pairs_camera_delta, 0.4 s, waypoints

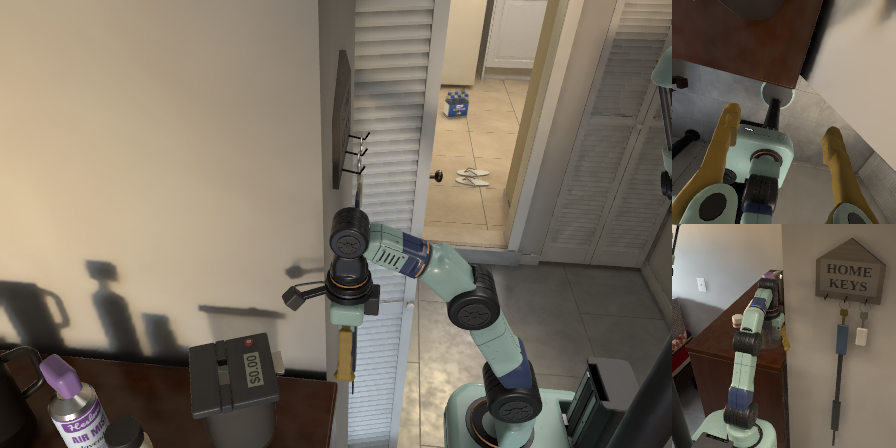R 19 191 833, 0 80 60, 11 -60 79, 100. Camera 2077, 0 -80 -60

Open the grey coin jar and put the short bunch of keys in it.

position x=+0 y=+39 z=-56 rotation rx=-0.2 ry=-9.6 rz=+4.1
